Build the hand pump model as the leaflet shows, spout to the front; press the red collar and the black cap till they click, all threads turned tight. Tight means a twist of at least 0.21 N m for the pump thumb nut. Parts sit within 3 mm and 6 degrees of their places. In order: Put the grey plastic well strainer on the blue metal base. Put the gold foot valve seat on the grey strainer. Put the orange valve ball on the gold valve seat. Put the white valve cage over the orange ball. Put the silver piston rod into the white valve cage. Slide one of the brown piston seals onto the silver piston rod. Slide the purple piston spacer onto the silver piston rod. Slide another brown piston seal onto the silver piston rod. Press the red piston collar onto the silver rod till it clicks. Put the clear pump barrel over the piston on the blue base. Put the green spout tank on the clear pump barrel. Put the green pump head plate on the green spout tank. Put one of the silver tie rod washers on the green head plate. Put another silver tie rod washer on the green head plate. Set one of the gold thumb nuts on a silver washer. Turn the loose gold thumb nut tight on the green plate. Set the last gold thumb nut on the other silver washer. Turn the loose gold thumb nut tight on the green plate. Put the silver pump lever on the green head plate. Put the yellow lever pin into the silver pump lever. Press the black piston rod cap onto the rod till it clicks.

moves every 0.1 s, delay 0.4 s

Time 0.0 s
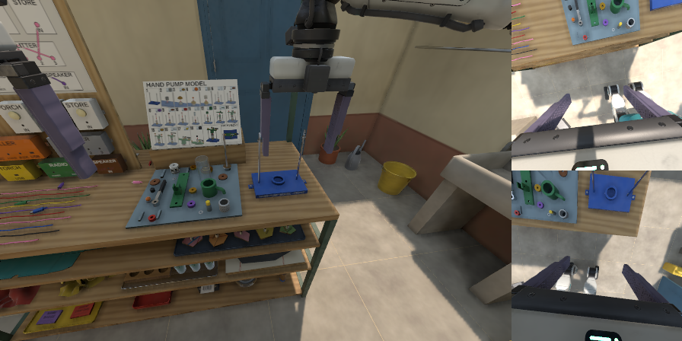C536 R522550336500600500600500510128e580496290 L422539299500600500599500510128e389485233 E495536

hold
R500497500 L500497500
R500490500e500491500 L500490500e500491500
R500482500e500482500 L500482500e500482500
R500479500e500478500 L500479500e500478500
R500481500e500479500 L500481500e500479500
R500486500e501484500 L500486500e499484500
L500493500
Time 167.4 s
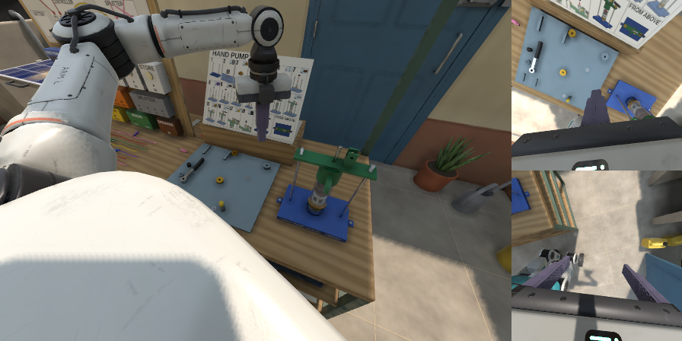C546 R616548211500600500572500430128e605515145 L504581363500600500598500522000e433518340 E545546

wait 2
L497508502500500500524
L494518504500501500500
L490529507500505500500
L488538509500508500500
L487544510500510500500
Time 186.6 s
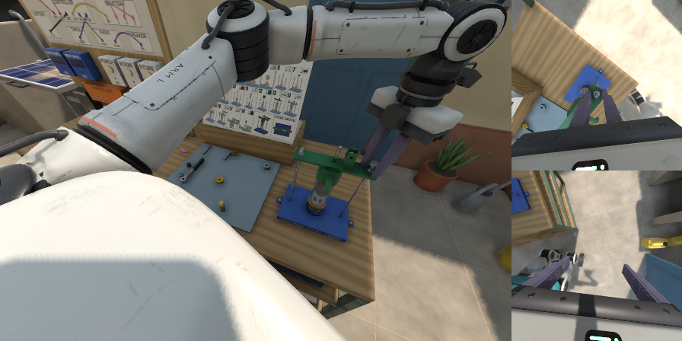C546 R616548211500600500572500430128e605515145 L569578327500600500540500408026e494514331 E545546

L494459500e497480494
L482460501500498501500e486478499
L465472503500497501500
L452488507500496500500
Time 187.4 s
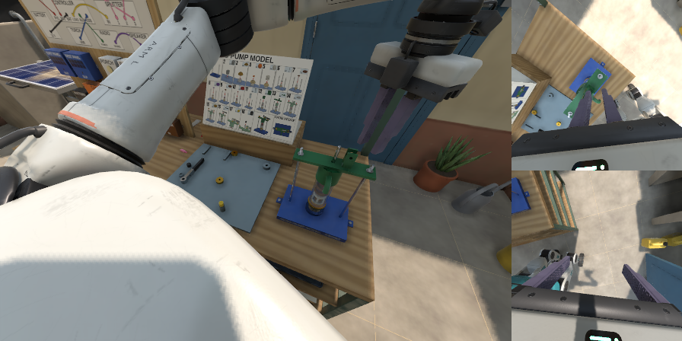C546 R616549211500600500572500430128e604515145 L559559328500600501542501409026e487506331 E545545

L450521518499496501500
L452524519500496501500
L455526519500496501500e455518502
L457530519500495501500e458518499
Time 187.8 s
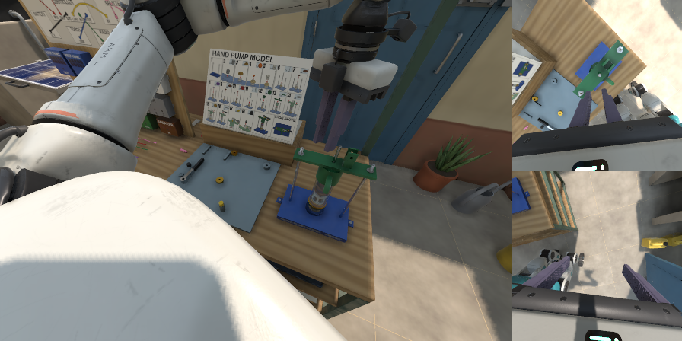C546 R616548211500600500572500430128e604515145 L536564334501600500549500413026e464508339 E545546

L460533520500495501500e462520497
L462536521500496501500e464522495
L463537521500496501500e464519492
L463536520500496500500
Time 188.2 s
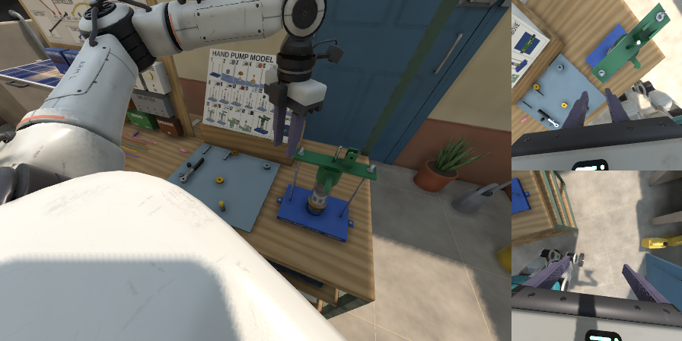C546 R616548211500600500572500430128e605515145 L516575342501600500554500416042e443516342 E545546

L462535519500496500500
L460534519500495500500
L460534519500495500500
L460534519501496501500
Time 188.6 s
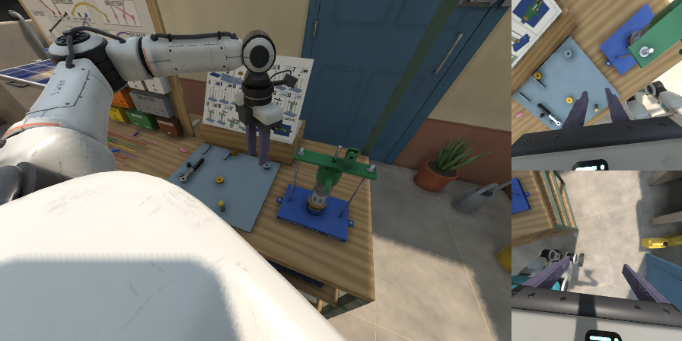C546 R616548211500600500572500430128e604515145 L499591351500600500560500420042e427524339 E545546

L461534519501496501500
L463535517500497500500
L465536516500498500500
L475533512
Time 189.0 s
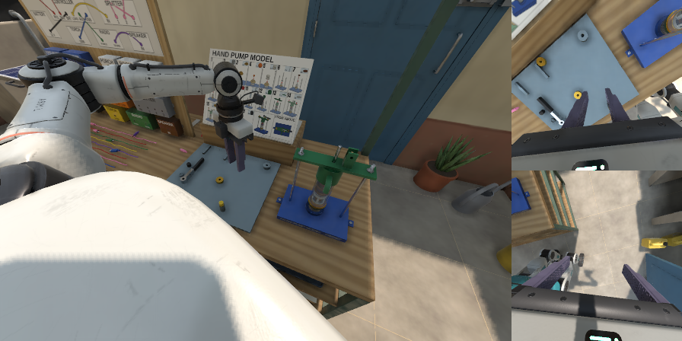C546 R616548211500600500572500430128e605515145 L482606359500600499565499424042e413532333 E545546

L488527506
L497519501
L500512500
L500506500
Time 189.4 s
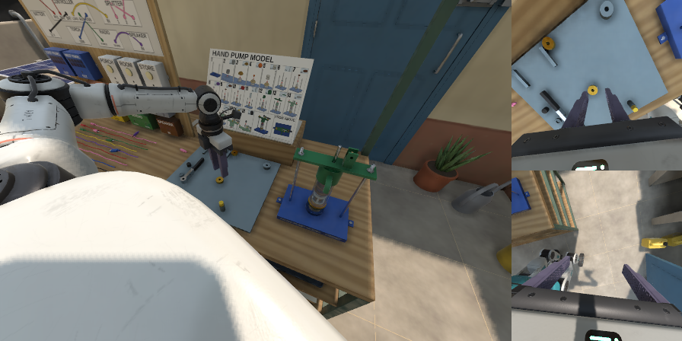C546 R616548211500600500572500430128e605515145 L466621366500600499568499426042e405537328 E545546

L500502500
hold
hold
L500506500
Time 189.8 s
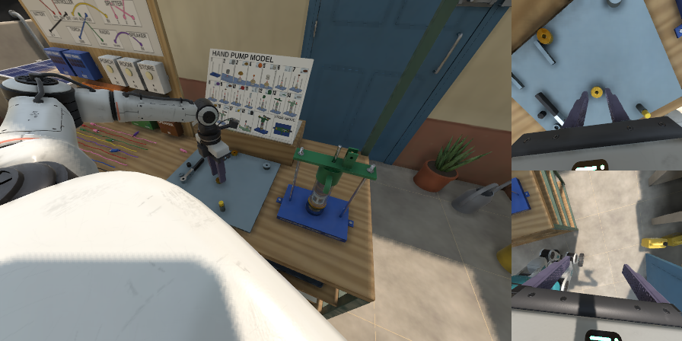C546 R616548211500600500572500430128e605515145 L464629367500600500568500426042e405537328 E545546

L500512500
L500513500
L500509500
L500505500
hold
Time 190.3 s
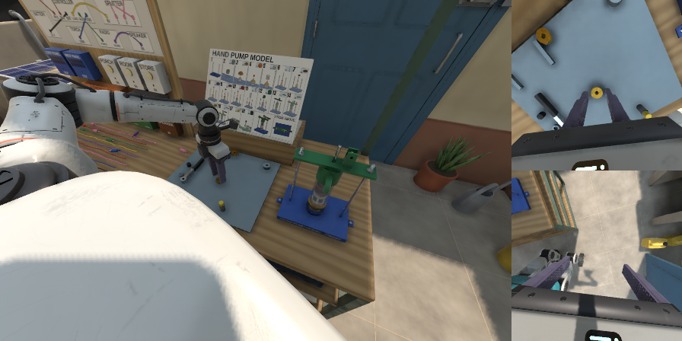C546 R616548211500600500572500430128e605515145 L464630367500600500568500426042e405538328 E545546

hold
L500500500500499500460
L500500500500499500460
L500500500500500500460
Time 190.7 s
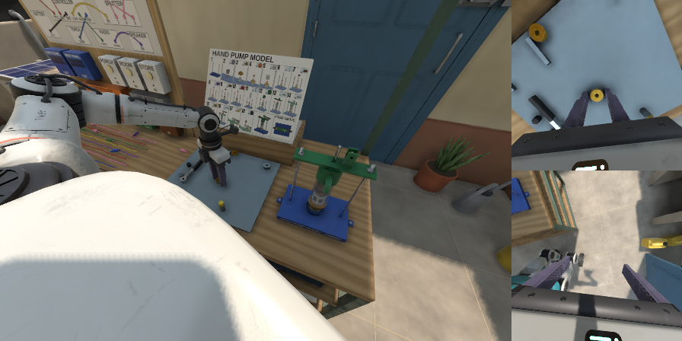C546 R616548211500600500572500430128e605515145 L464634366500600500568500426042e406538329 E545546

hold
L500499500500500500470
hold
L500498500
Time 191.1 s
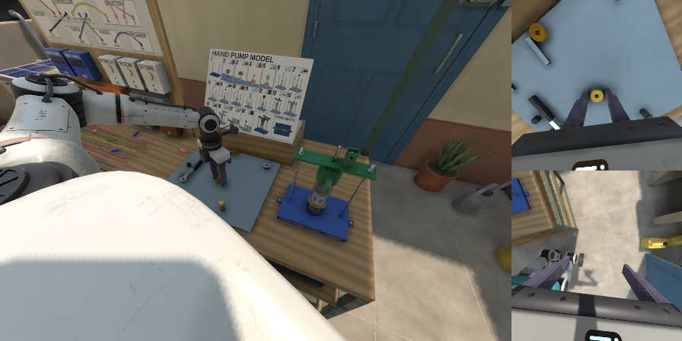C546 R616548211500600500572500430128e605515145 L464634367500600500568500427040e406538329 E545546

L501491499
L504482499501499500500
L513472496500495500500
L521465492500490500500
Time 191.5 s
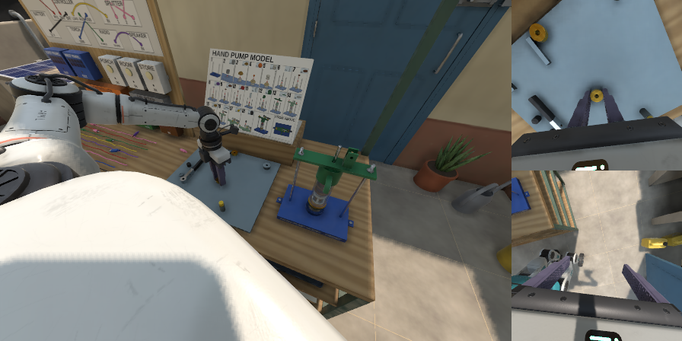C546 R616548211500600500572500430128e605515145 L464634367500600500568500427029e406538329 E545546

L524464491500486500500
L523467491499483500500
Re500500500 L522469491499481500500e512490509
L523469491500481500500
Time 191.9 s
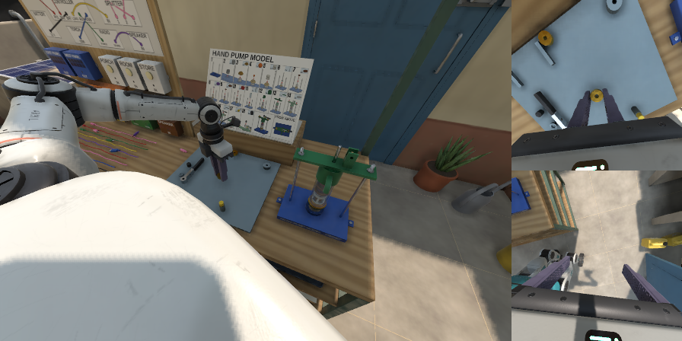C546 R616548211500600500572500430128e605515145 L468625365500600500572500431029e405537328 E545546

L523468492500482500500
L522469491499482500500
L523469492499482500500
L523469491500482500500
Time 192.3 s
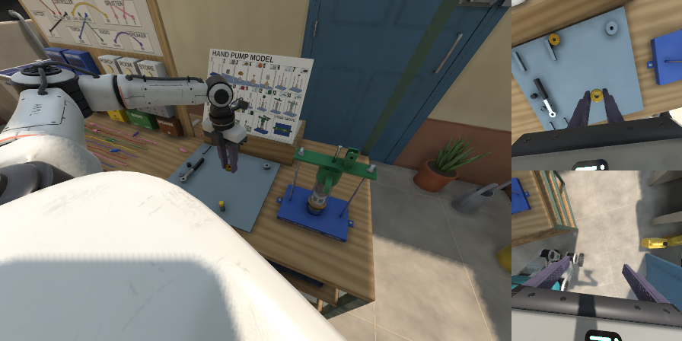C546 R616548211500600500572500430128e605515145 L478610361500600500588500452029e409535331 E545546

L523469491500482500500
L523469491500481500500
L524469492499481500500
L524470492500482500500
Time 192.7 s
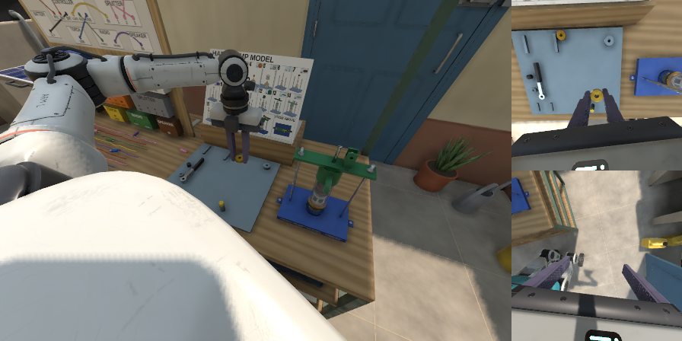C546 R616548211500600500572500430128e605515145 L487598358500600500597500474029e416530335 E545546

L525470492500482500500e523481505
L525471491500482500500
L526472490500482499500
L527473490500481499500
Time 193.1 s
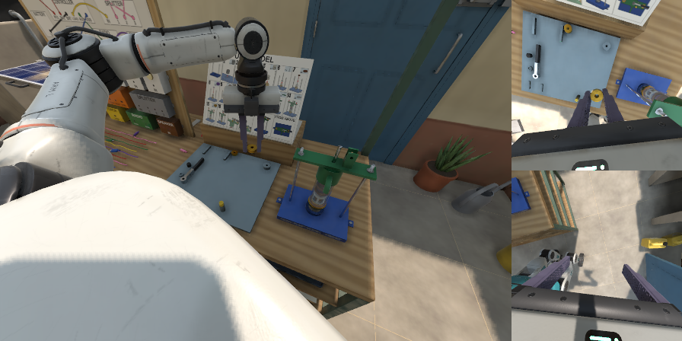C546 R616548211500600500572500430128e605515145 L498583354499600500600501505029e424525339 E545546

L529476490500481500500
L532480488500482500500
L535490487500483500500
L536501487500485499500e532489498
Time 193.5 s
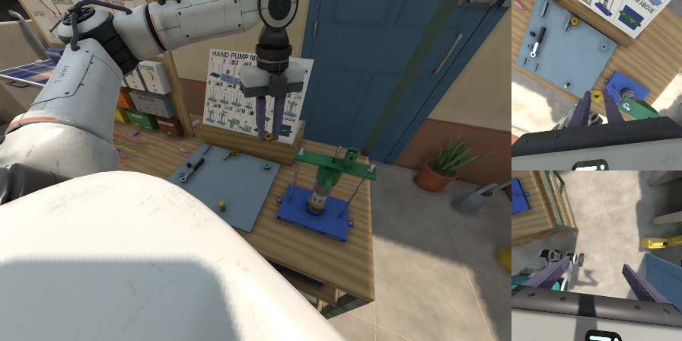C546 R616549211500600500572500430128e605515145 L510570350500600500595500533029e435517341 E545546

L528511490500490499500
L517516494500495499500
L507514498
L501508499
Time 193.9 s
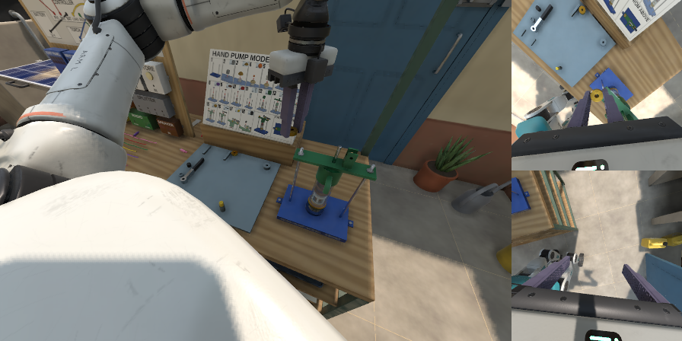C546 R616549211500600500572500430128e605515145 L524564345499600500582501557029e449511341 E545546

L500504500
L500502500
hold
hold
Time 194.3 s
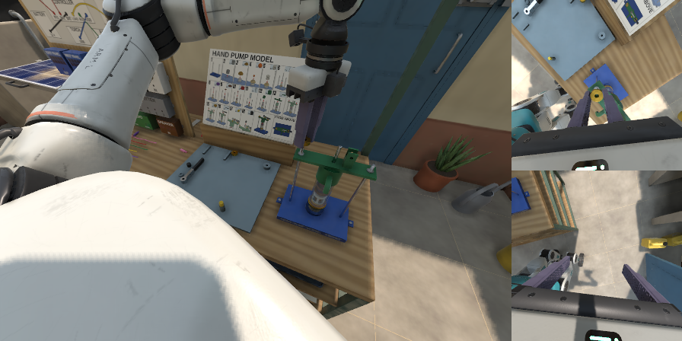C546 R616548211500600500572500430128e605515145 L530569343500600500578501562029e456510341 E545546

hold
L499502501
L499504501
L499505501
L500506500
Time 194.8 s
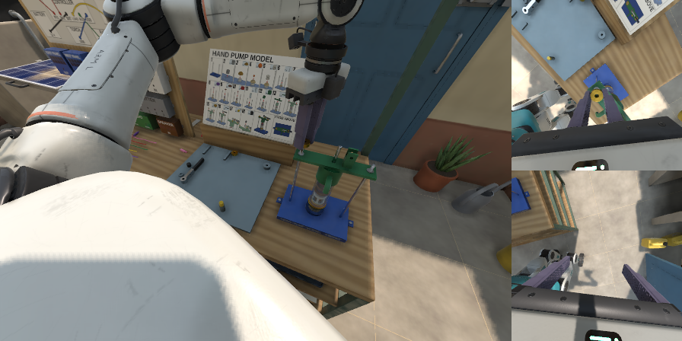C546 R616548211500600500572500430128e605515145 L530570343500600500578500562028e456511341 E545546

L500507500
L500507500
L500507500
L500507500
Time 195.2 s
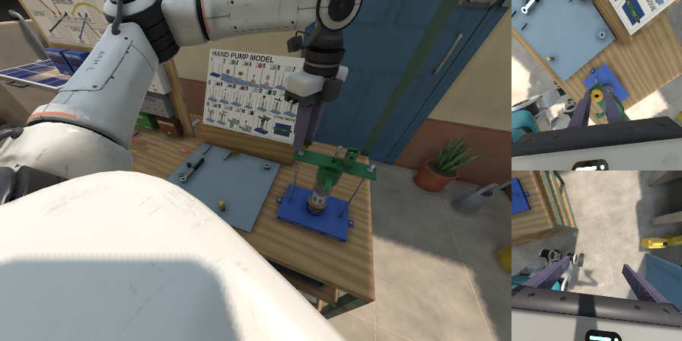C546 R616549211500600500572500430128e605515145 L530572343500600500578500562028e455511342 E545546

hold
hold
hold
L500502500501514500500
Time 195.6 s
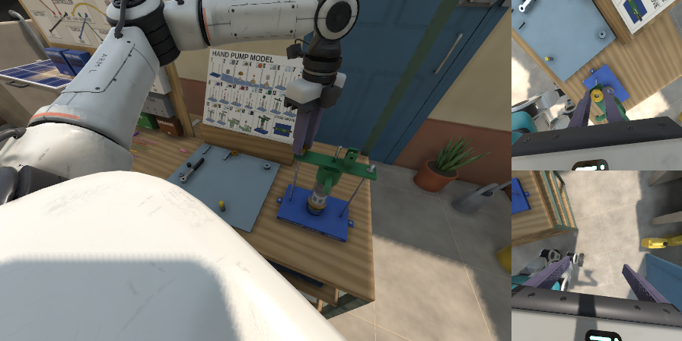C546 R616549211500600500572500430128e605515145 L530575343500600500578500562028e455513342 E545546

L500503500501529500500
L500503500500541500500e500503501
L500503500500548500500
L500503500500551500500
L500503500500552500500e501505501
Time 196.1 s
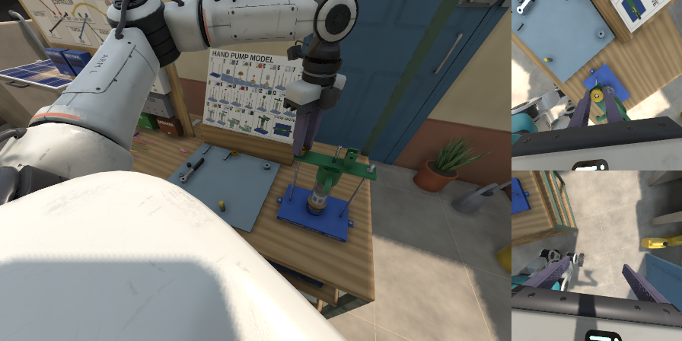C546 R616549211500600500572500430128e605515145 L530575343500600500583500556028e455513342 E545546

L500503500500553500500
L501503500500553501500
L500503500500552501500e502504501
L500503500500552500500
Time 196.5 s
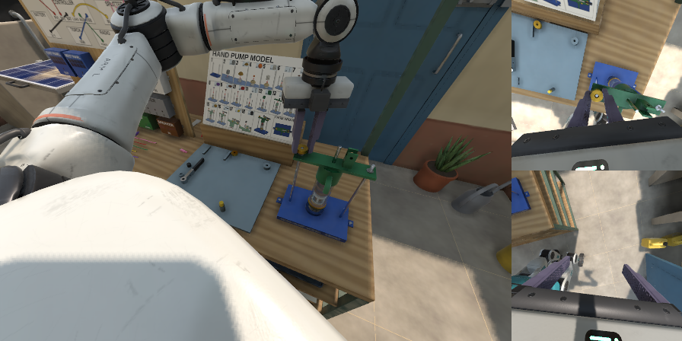C546 R616549211500600500572500430128e605515145 L530576343500600500600500492028e455515343 E545546

L500503500500552500500
L500503499500552500500e501504501
L500503499500552500500
L500503499500553500500
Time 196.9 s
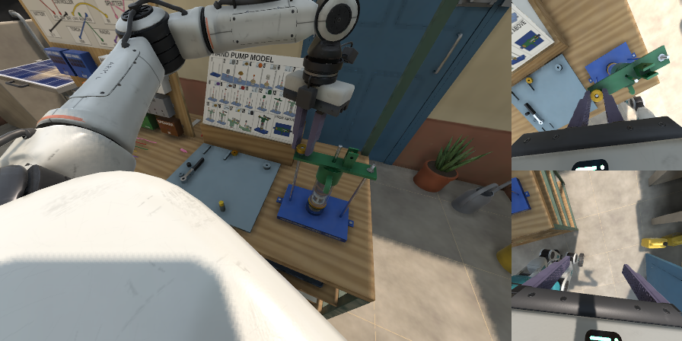C546 R616548211500600500572500430128e605515145 L531575343500600500566500424028e456517343 E545546

L500503499500553501500
L500503499500552500500e501503501
L500503499500552500500
L500503499500553500500
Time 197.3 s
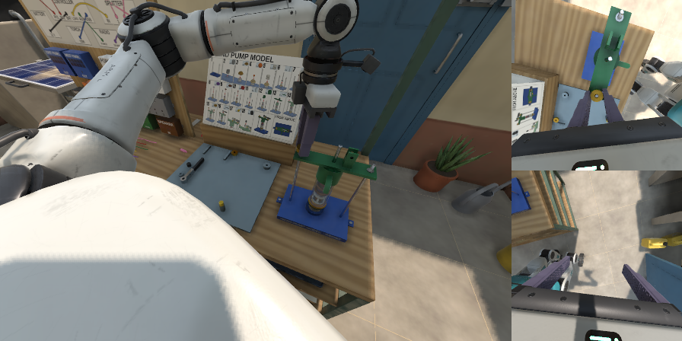C546 R616548211500600500572500430128e605515145 L530575343500600500494500400028e456518344 E545546

L500503499500553500500e501502500
L500502499500552500500
L500502499500552500500
L500502499500553500500
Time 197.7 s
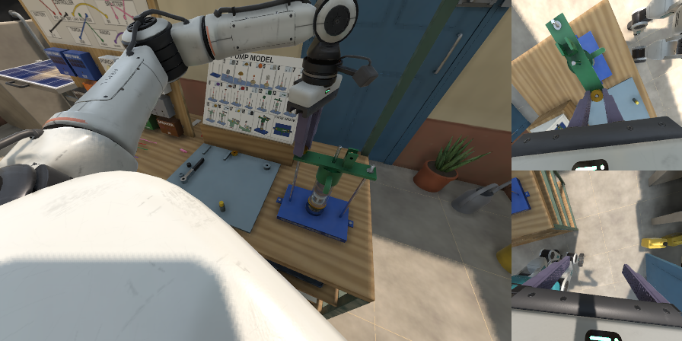C546 R616549211500600500572500430128e605515145 L530576343500600500426500433028e456521344 E545546

L499503499500553500500e500503501
L499503499500552500500
L499503499500552500500
L499503500500550501510
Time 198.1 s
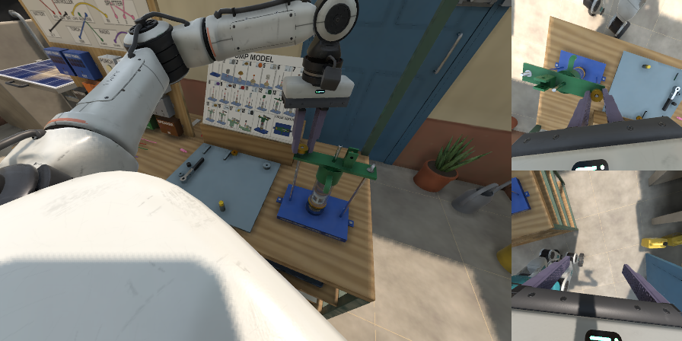C546 R616548211500600500572500430128e605515145 L530575343500600500400500504028e456521344 E545546

L499503500500541501509
L499503500499526500500e500500500
L500502500499501500500
L500502500500477501500
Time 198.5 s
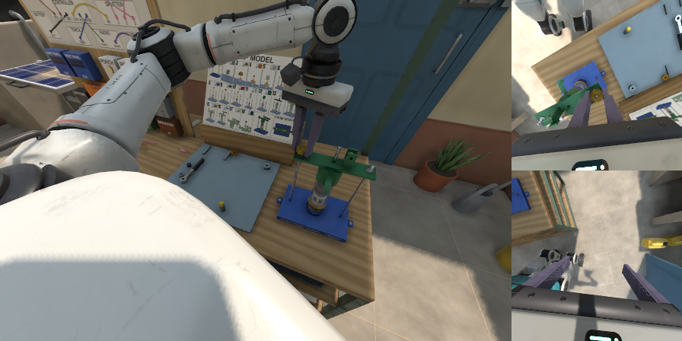C546 R616549211500600500572500430128e605515145 L530576343501600500431500573028e456524345 E545546

L500500500500460500500
L500500500500452500500e499495499
L500500500500449500500
L501499500500448500500
